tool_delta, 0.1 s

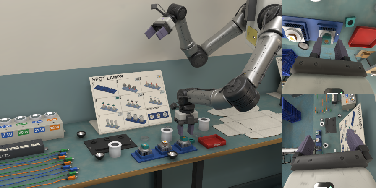R 65 252 1690, -67 60 -44, -49 10 87, 94. L 212 663 1467, 0 100 0, 94 0 34, 39. Base. Camera 746, 0 31 95, 100 -1 0

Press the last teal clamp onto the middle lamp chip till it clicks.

R500500500 L505507498500500519500 B500500500
